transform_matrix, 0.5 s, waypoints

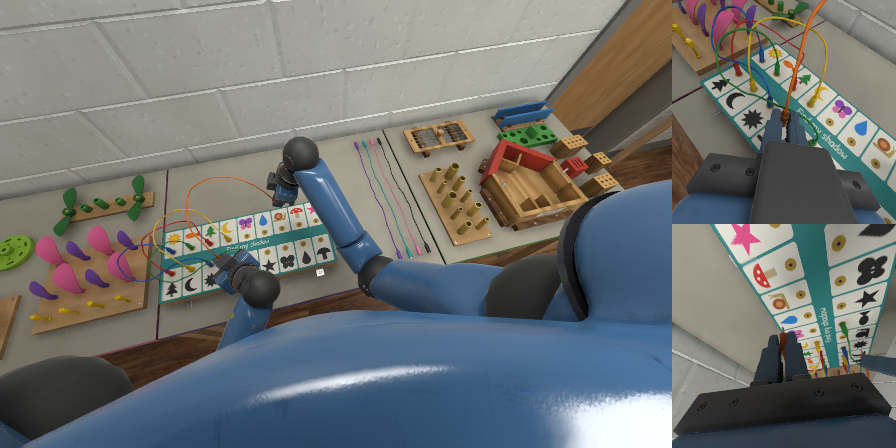R 504 69 164, 16 38 -91, -98 18 -10, 10. L 369 239 125, 59 57 -57, 67 -74 -4, 11. Base. Camera 91 -13 769, 45 -9 -89, -20 -98 0
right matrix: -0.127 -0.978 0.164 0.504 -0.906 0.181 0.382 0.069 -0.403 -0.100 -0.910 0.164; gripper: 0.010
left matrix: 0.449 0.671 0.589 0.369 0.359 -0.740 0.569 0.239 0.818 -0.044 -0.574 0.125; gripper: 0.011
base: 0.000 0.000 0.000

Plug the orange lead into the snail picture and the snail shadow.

right matrix: -0.119 -0.991 0.067 0.476 -0.859 0.136 0.494 0.072 -0.499 0.001 -0.867 0.093; gripper: 0.000
left matrix: 0.367 0.675 0.641 0.369 0.336 -0.738 0.585 0.240 0.868 0.001 -0.497 0.090; gripper: 0.000
